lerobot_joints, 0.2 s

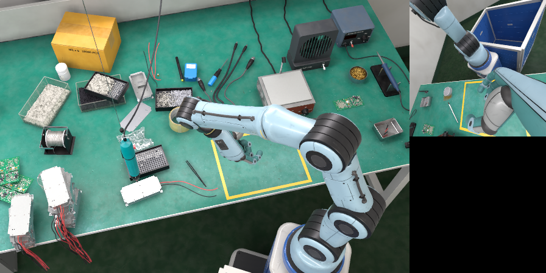R joints -73 -7 28 102 -18 97 -100, 458 269 175, 68 -55 -49, -72 -42 -55, 39, tips 19 16 145, 18 94 143, 8 52 89, -12 47 78, -25 47 71. Camera -301 192 1438, 49 16 -86, 30 -95 -1
{"j1.pos": -72.8, "j2.pos": -7.5, "j3.pos": 28.4, "j4.pos": 102.5, "j5.pos": -18.1, "j6.pos": 97.2, "j7.pos": -99.7, "grip.pos": 34, "thumb_x.pos": 18.6, "thumb_y.pos": 16.2, "thumb_z.pos": 144.8, "index_x.pos": 18.3, "index_y.pos": 94.1, "index_z.pos": 142.6, "middle_x.pos": 7.5, "middle_y.pos": 51.8, "middle_z.pos": 88.5, "ring_x.pos": -11.8, "ring_y.pos": 47.4, "ring_z.pos": 78.1, "little_x.pos": -25.3, "little_y.pos": 46.5, "little_z.pos": 70.9}

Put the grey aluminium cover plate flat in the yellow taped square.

{"j1.pos": -70.6, "j2.pos": -3.9, "j3.pos": 27.9, "j4.pos": 97.6, "j5.pos": -10.5, "j6.pos": 94.0, "j7.pos": -95.2, "grip.pos": 36, "thumb_x.pos": 15.2, "thumb_y.pos": 15.3, "thumb_z.pos": 141.5, "index_x.pos": 18.4, "index_y.pos": 96.7, "index_z.pos": 142.0, "middle_x.pos": 7.6, "middle_y.pos": 52.0, "middle_z.pos": 89.0, "ring_x.pos": -11.9, "ring_y.pos": 47.2, "ring_z.pos": 78.3, "little_x.pos": -25.0, "little_y.pos": 46.5, "little_z.pos": 71.6}
